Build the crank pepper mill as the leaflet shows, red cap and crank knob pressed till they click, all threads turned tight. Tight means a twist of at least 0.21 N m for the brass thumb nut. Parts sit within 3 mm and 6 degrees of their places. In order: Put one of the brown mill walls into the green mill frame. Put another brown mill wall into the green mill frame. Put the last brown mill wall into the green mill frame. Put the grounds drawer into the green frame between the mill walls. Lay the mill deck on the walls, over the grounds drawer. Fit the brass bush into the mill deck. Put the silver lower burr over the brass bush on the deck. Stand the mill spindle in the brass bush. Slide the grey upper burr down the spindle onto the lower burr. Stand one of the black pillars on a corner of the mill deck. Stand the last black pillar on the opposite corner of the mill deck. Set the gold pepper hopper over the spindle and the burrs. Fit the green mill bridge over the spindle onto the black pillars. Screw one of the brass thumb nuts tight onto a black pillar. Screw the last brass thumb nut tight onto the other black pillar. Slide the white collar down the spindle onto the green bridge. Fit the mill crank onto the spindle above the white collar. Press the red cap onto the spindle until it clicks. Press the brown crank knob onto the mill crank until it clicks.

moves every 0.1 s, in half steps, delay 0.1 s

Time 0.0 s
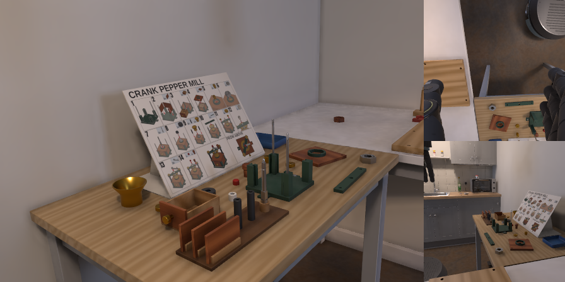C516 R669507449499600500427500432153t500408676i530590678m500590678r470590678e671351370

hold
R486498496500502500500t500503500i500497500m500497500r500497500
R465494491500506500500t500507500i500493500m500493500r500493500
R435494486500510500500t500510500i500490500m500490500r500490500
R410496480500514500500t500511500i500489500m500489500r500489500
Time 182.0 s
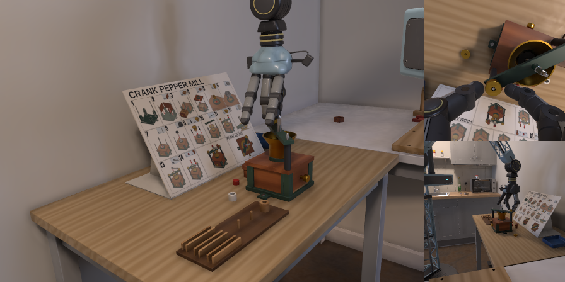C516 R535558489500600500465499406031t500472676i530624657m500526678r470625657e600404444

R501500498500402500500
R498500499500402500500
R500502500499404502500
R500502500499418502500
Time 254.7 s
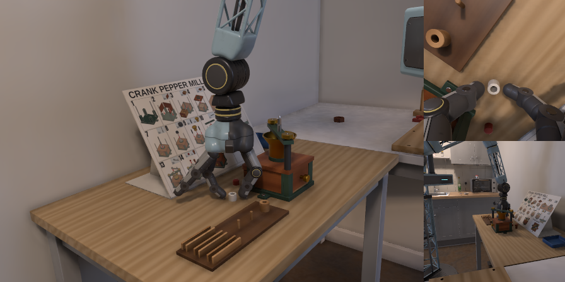C516 R505596456500600500400500509026t500474676i530625657m500523678r470621660e543421428

Rt500506500m500494500
Rt500506500m500494500
Rt500501499m500498499
Rt500506498i500498501m500490496r500502499
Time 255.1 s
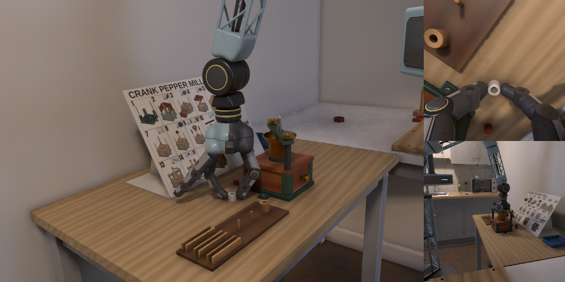C516 R505597456500600500400500509017t500479677i530625657m500519679r470621660e543421428

Rt500511495i500495505m500482492r500498502
Rt500515494i500492507m500477490r500493505
Rt500514494i500492506m500479490r500492506
R500496500t500514495i500492506m500478491r500492506
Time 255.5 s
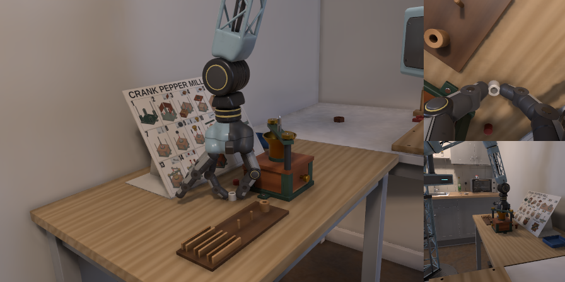C516 R505597456500600500400500509014t500480675i530618663m500517678r470616664e543421428

R502476501i500492506r500492505
R503452499i500492505r500492505
R506422502500498500500i500492505r500492505
R509400504i500493505r500492505
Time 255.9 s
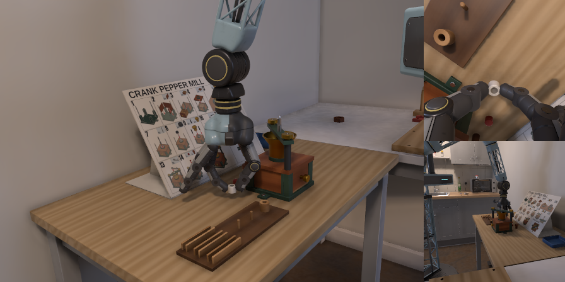C516 R506588456500600500400499508014t500480675i530607670m500517678r470607670e547414426

R518382509498496499500i500492504m500478490r500492505
R530376513i500494503r500492504
R547378524498496499500i500499500
R561388531i500497501
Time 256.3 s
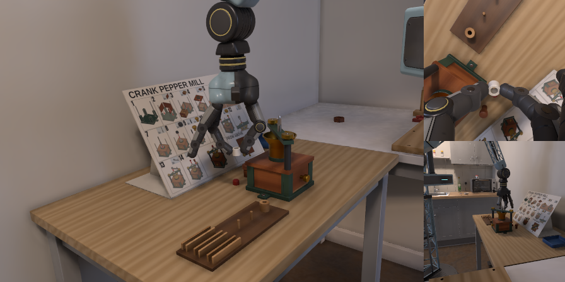C516 R510566458500600500400500506014t500480675i530600674m500517678r470599675e556399422

R577410539500498500500i500496502r500497501
R585432542500498500500
R583458541498498499500i500496502r500498501
R572478536498498499500
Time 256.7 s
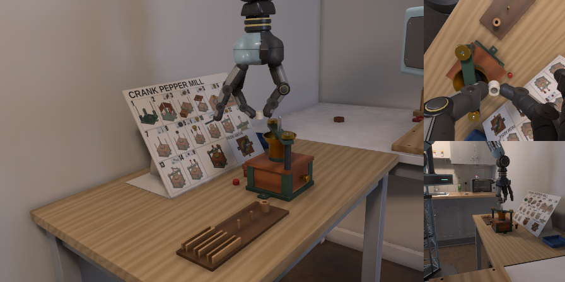C516 R528547467499600501400499504014t500480675i530597676m500517678r470595676e577384419

R554496527498498499500
R538502518
R519504511
R507502504
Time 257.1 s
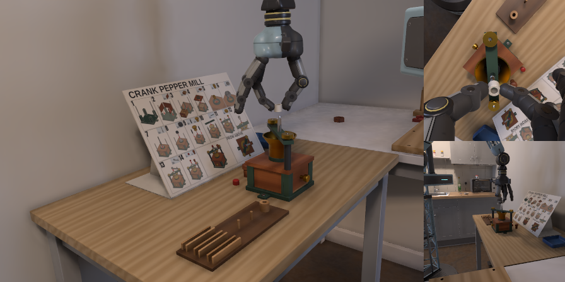C516 R536547471499600500400499503014t500480675i530596676m500517678r470595676e583383421

hold
hold
hold
R501504498501500503500
R503508499499500504500
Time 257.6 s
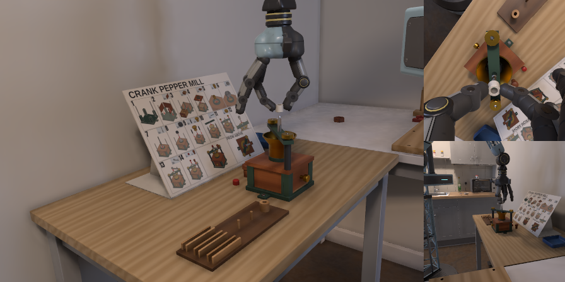C516 R537547471499600500400499503014t500480675i530596676m500517678r470595676e583384422

R503512499499500504500
R500512500
R498510499
R500508500
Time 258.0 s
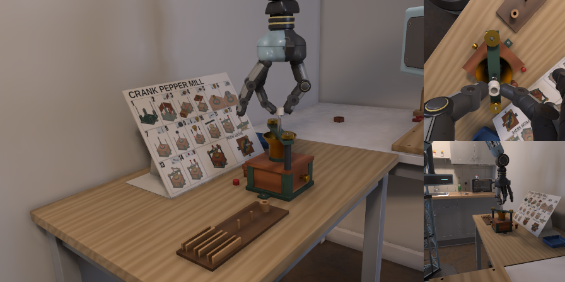C516 R537549471497600500400497503014t500480675i530596676m500517678r470595676e584385423

R500510500
R500510500
R500510500
R500510500
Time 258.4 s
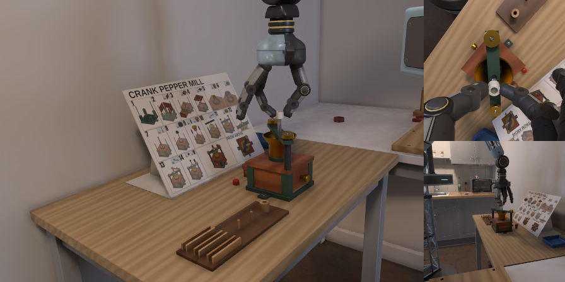C516 R537551471497600500400497503014t500480675i530596676m500517678r470595676e584386424

R500512500
R500510500
R500510500
R500510500
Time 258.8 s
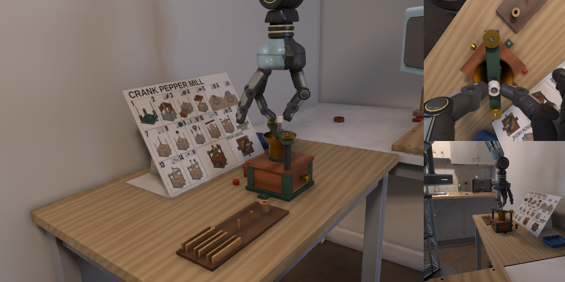C516 R537554471497600500400497503014t500480675i530596676m500517678r470595676e583387426

R500510500
R502510501
R503510499
R501510498
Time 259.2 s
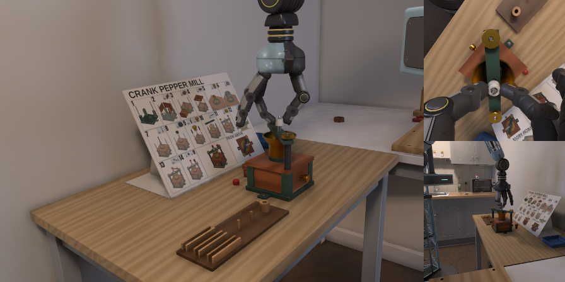C516 R537556471497600500400497503014t500480675i530596676m500517678r470595676e582389427

R500510500
R500510500
R500510500
R500510500
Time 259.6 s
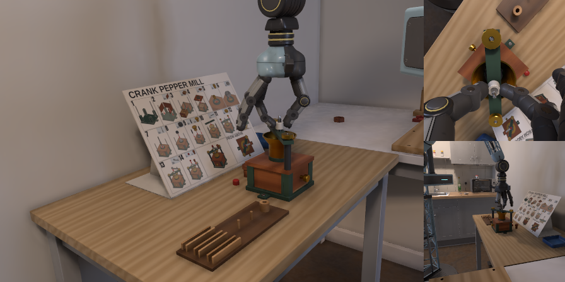C516 R537558471497600500400497503014t500480675i530596676m500517678r470595676e581390428

R500506500
hold
hold
hold
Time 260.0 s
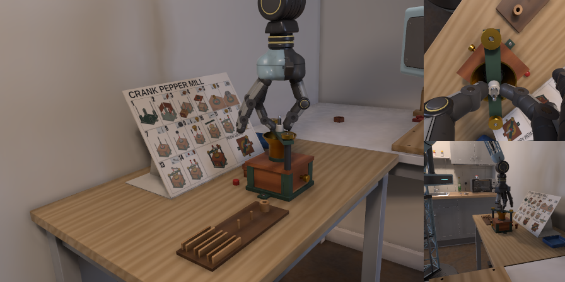C516 R537559471497600500400497503014t500480675i530596676m500517678r470595676e581391428

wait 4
Rt500509497m500485495
Rt500502499m500496499
R500498500t500499500m500501500
R500492500
R500476500t500499500
R503458502500498500500t500499500m500500499
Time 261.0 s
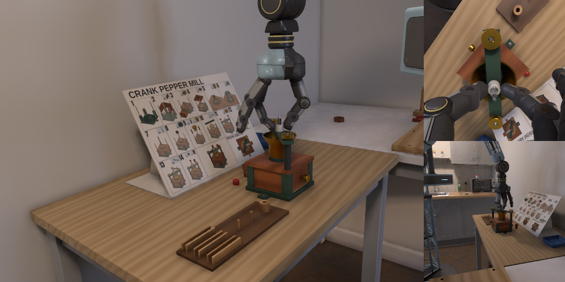C516 R537559471497600500400497503018t500478676i530596676m500519678r470595676e581390428

R513442516502484501500t500496500m500503500
R527438535503466499500t500493500i500512494m500507500r500512494
R546452564506446499500t500494500i500517490r500519489
R563476585507432500500t500497500i500517490m500504500r500523485
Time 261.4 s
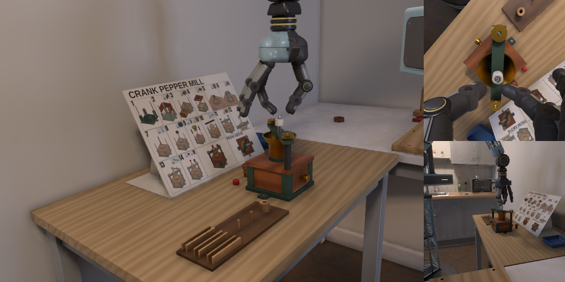C516 R540546476497600501401497486026t500474676i530601674m500523678r470600674e592384425

R569496594506426502500i500515490r500516489
R568506593507426504500i500514490r500512491
R565518589507424504500i500510492r500508494
R565530587508424506500i500506495
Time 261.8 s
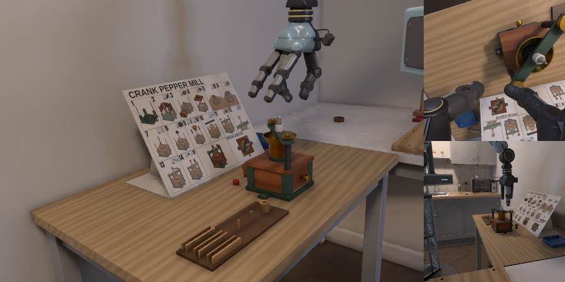C516 R553545493494600504418498443030t500472676i530619662m500525678r470619661e607389433

R559544580508428506500
R549558567506436506500
R534566547504448505500
R520568528504462505500
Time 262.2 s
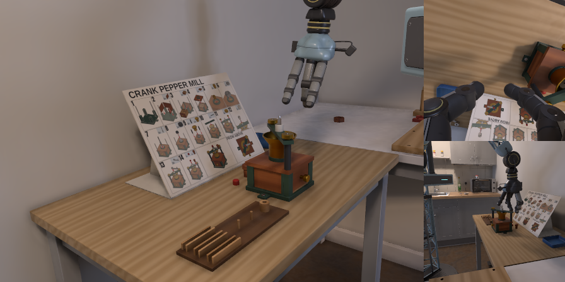C516 R566556511488599503463499407030t500472676i530624657m500525678r470624657e630408448

R508552510503476502500
R502524501
R498504499502498501500
hold
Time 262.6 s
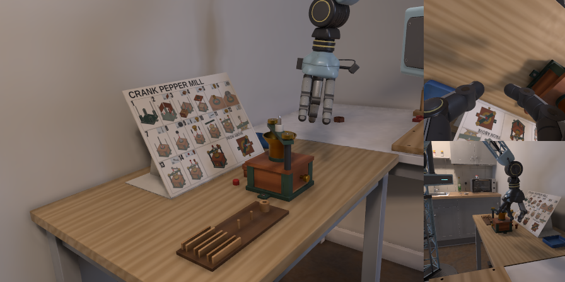C516 R568564514486599503477500403030t500472676i530624657m500525678r470624657e633414451

hold
B503500500
R498500499 B512500502
B526500504
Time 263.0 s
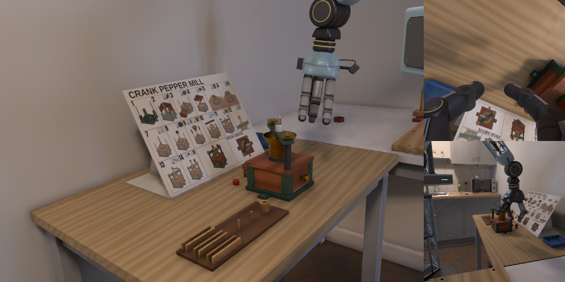C516 R568564514486599503477500403030t500472676i530624657m500525678r470624657e633414451

B540500506
B552500508
B559501509
B562501510
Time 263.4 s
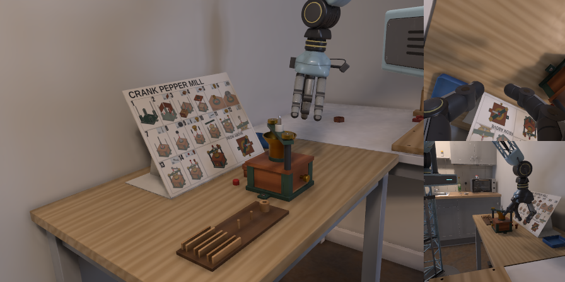C516 R564564528485599503478500402030t500472676i530624657m500525678r470624657e630413467

B561500508
B556500507
B548500507
B536500507
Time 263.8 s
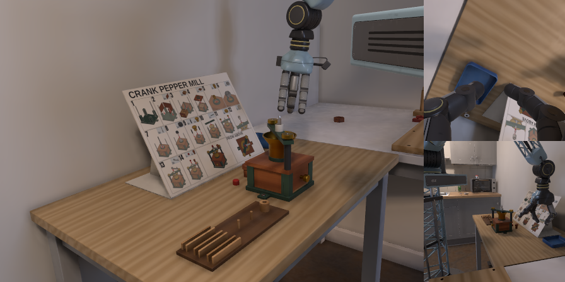C516 R558564552486599502480500402030t500472676i530624657m500525678r470624657e626414492

B522500504
hold
hold
hold
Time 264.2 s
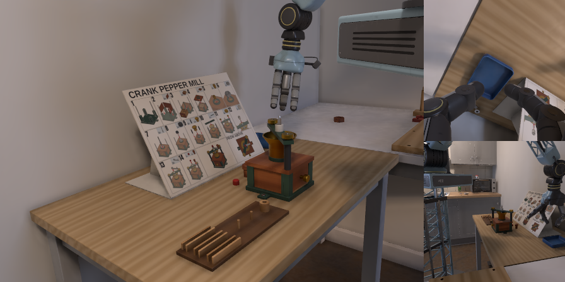C516 R555565562485599502482499402030t500472676i530624657m500525678r470624657e624414503

hold
hold
hold
R490508515499498497500
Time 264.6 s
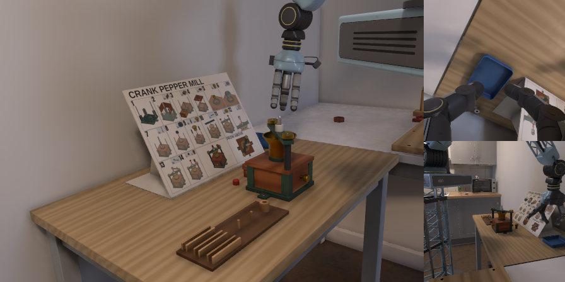C516 R555564561485599502482500402030t500472676i530624657m500525678r470624657e624414503

R478518533501498496500
R464528553500496493500
R458532566500494493500
R453536574500494493500
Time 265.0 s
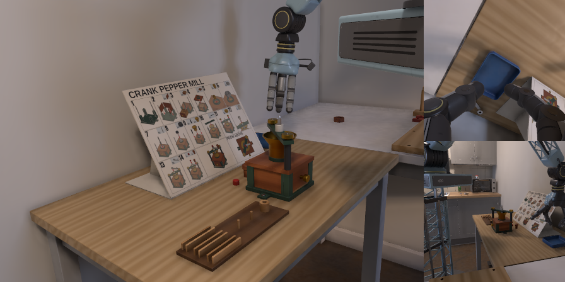C516 R550568569489599501484500401030t500472676i530624657m500526678r470624657e616424508

R449538576501494496500
R446538567
R442536555504498501500
R433532535505500503500
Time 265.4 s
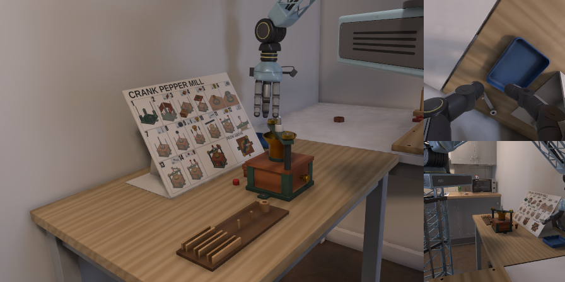C516 R539576584491600500488499401030t500472676i530624657m500525678r470624657e606441514

R422528515503502507500
R413526500503506509500
R410526490503506514500
R416522485504506515500
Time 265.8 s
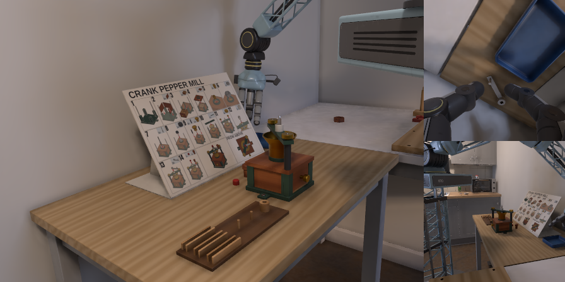C516 R525582587488599501486500401030t500472676i530624657m500525678r470624657e598448515

R428520486503506517500
R441514487503504514500
R455512492502502511500
R474506495502502508500
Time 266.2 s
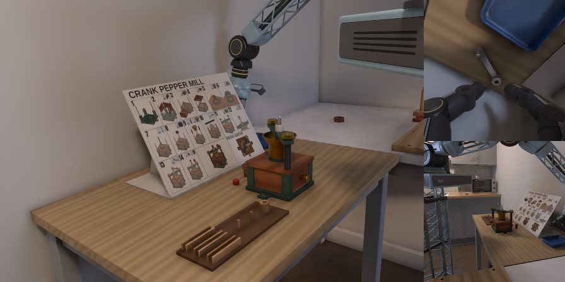C516 R508586584477597504482500402030t500472676i530624657m500525678r470624657e592454515

R492502497
hold
hold
R500514500
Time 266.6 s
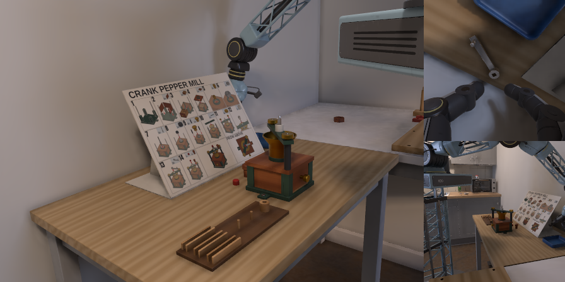C516 R506587584475597505481500402030t500472676i530624657m500525678r470624657e592454515

R500528500
R500538500
R500536500
R501532498
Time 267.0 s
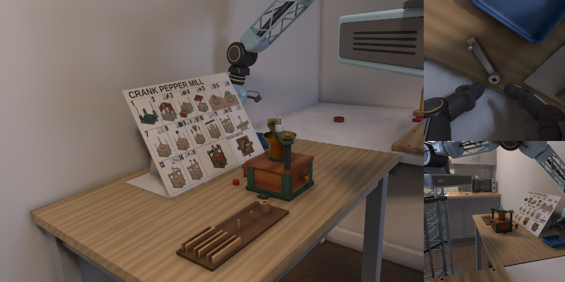C516 R506592584475597504482500402030t500472676i530624657m500525678r470624657e592458516

R500522500
R500512500
hold
hold
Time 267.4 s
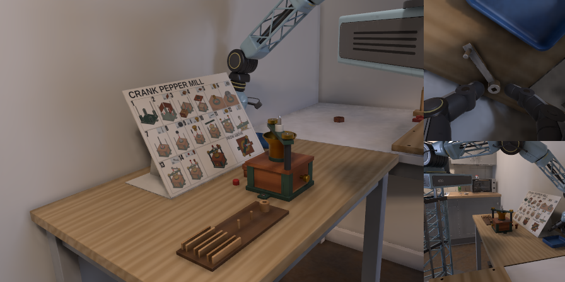C516 R506597584475597505481500402030t500472676i530624657m500525678r470624657e591462516

Rt500501500m500498500
Rt500505500m500495500
hold
Rm500495500
Rt500505500m500495500
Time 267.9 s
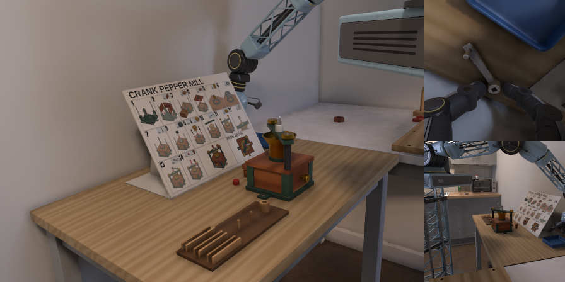C516 R506597584475597505482500402022t500476676i530624657m500521678r470624657e591462516

Rt500505500m500495500
Rt500505500m500495500
Rt500501500m500498500
Rt500505498i500499501m500491496r500499501
Rt500510496i500495504m500484493r500495504
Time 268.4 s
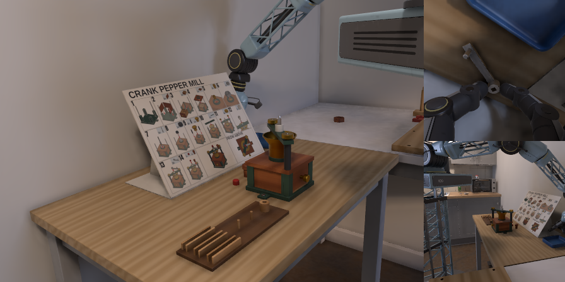C516 R506597584475597505482500402017t500478676i530624657m500518679r470624657e591461516

Rt500514495i500492507m500479491r500492507
Rt500513495i500492506m500481492r500492507
Rt500514495i500492506m500481492r500492506
Ri500492506r500492506
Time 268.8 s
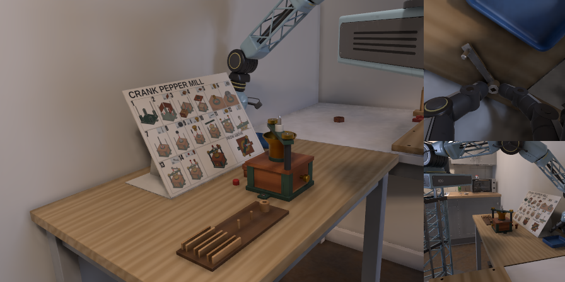C516 R506597584475597505482500402014t500479676i530617664m500516677r470617664e591461516

Ri500492505r500492505
R501502498498500499500t500513495i500492505r500492505
R512500493496500488500i500492505
R522498488494500477500i500492505r500493504
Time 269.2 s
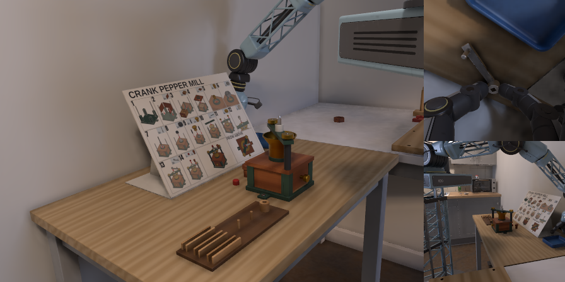C516 R506597584476597504482500402014t500479676i530607670m500516677r470607670e591462516

R525498488494500472500i500492504r500494504
R523500491497500476500
R515500496498500484500
R507502497t500511496i500496502m500484494r500499500
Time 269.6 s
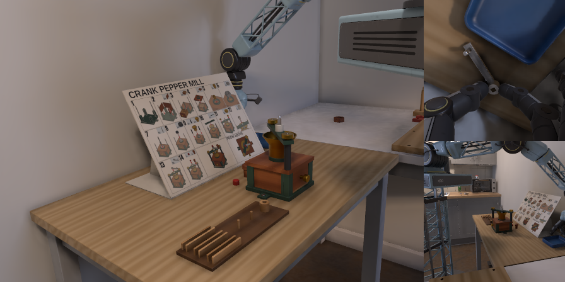C516 R511597581493600501482500402014t500479676i530598675m500516677r470601674e582460514

R503502499499500497500t500513495m500482493r500501499
Rt500511496m500484494
Rt500509497m500487495r500499500
Rt500503499i500501499m500495498r500499501
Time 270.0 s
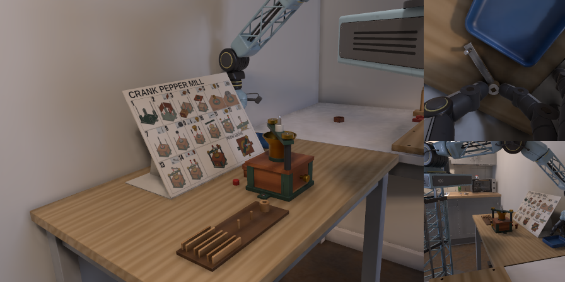C516 R512597581494600501482500402014t500479675i530595676m500516678r470601674e581460513

Rt500499500m500500499
Rm500501500
R500500500t500499500
Rt500499500i500501500
Rt500496500m500502500
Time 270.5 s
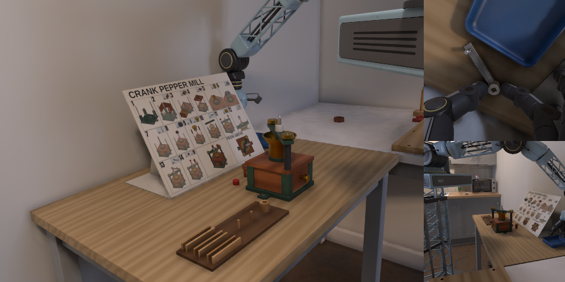C516 R512597581494600501482500402018t500477676i530597675m500519678r470600675e581460513

Rt500495500m500503500
Rt500495500m500504500
Rt500497500m500502500
Rt500499500
R500500500500498500500t500501500
R500502500500496500500
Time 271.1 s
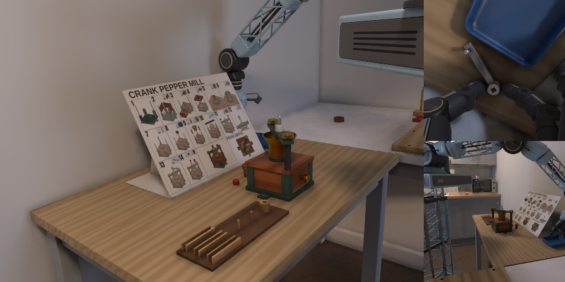C516 R512597581494600501482500402026t500473676i530597675m500522678r470600675e581460513

hold
hold
Rt500501500i500528481m500498500r500524482
Rt500504500m500495500
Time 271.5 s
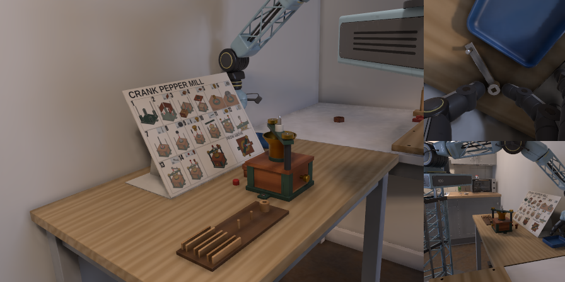C516 R512597581494600501483500401025t500473676i530597675m500522678r470601675e581460513

hold
Rt500504500m500495500
Rt500504500m500495500
Rt500505500m500499500
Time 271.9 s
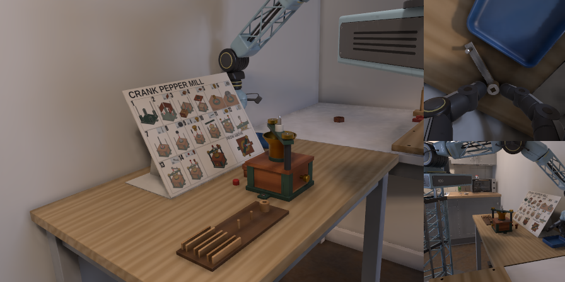C516 R512597581494600501483500401019t500476676i530624657m500518678r470623658e581460513

Rt500504498i500498501m500493497r500499501
Rt500508497i500493506m500486494r500496504
Rt500512495i500493506m500479491r500493506
Ri500492506r500492506
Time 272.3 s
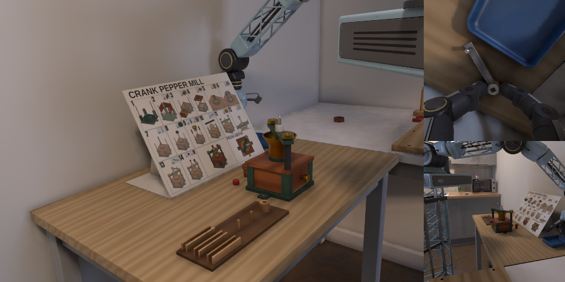C516 R512597581494600501484500401016t500477676i530622659m500516678r470623658e581460513

Rt500513496i500492506r500492506
Rt500513495i500492506r500492506
Ri500492505r500492505
Ri500492505r500492505
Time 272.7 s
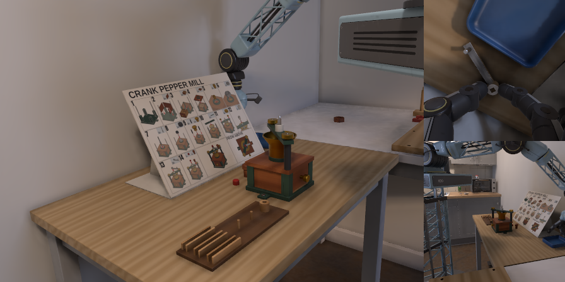C516 R512597581494600501484500401014t500478675i530612667m500515677r470613666e581460513

R500500500i500492505r500492505
R500498500i500492505r500492505
R500496500i500492505r500492505
R500494500i500493504r500491504
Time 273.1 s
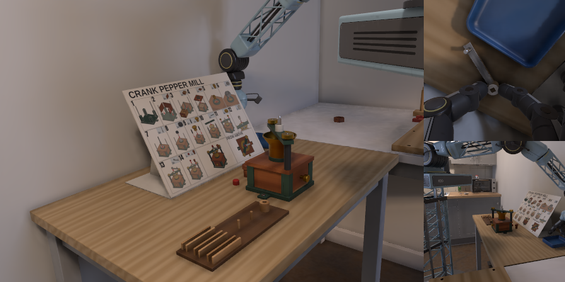C516 R512597581494600501484500401014t500478675i530604672m500515677r470605671e581460513

R500484500
R500474500r500495502
R500464500
R504462501500496500500
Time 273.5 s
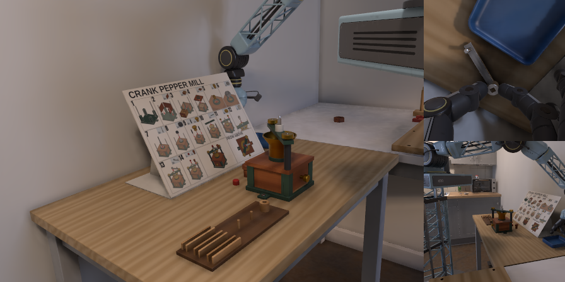C516 R511593581494600501483500401014t500478675i530597676m500515677r470595675e582456513

R526466512501484498500
R547476524502470497500
R560482526502460497500
R560482521502456497500
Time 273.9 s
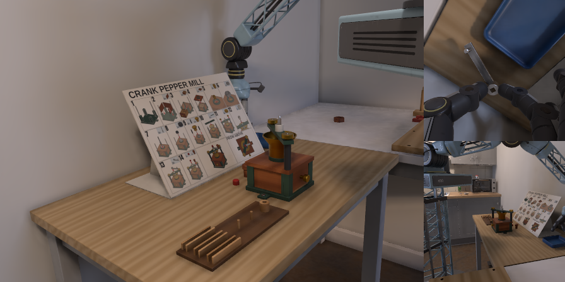C516 R516587584495600501495501400014t500478675i530597676m500515677r470595676e586453514

R556480506499458497500
R550480490499464497500
R539478471499476497500
R527476453499486497500
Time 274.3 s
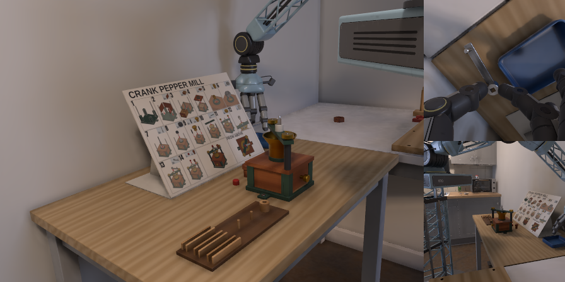C516 R529583585497600501527502404014t500478675i530597676m500515677r470595676e598447514

R521472437499490497500
R517470425498492499500
R520466410498494499500e526426479
R521462396497494498500
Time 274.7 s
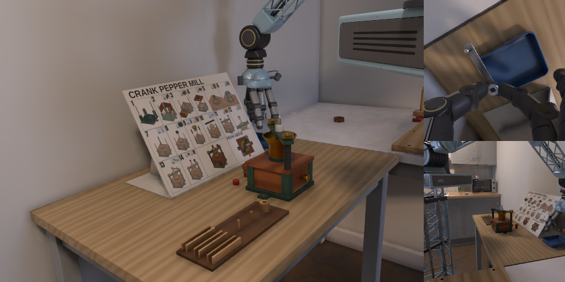C516 R533578573498600501533502406014t500478675i530597676m500515677r470595676e601436512

R522456385497492498500
R521454379498492499500
R522454377498494499500
R523456376498494499500
